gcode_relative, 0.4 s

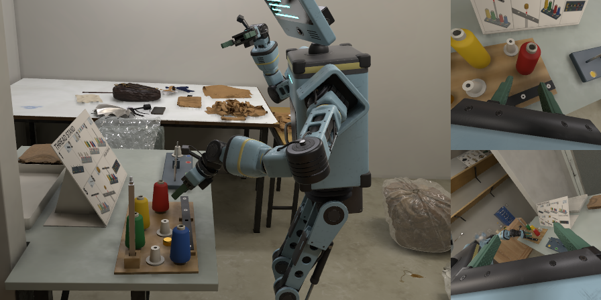R 324 -305 510, 48 87 -13, 77 -49 -41, 110. L 452 320 94, 60 -24 -76, -36 -93 1, 52. Base. Camera 268 1682 724, 3 -94 -33, -100 -5 5

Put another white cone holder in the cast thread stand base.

T2 G91 G1 X-2.8 Y93.0 Z-15.3 A-0.1 B-0.1 C3.3 S52.5
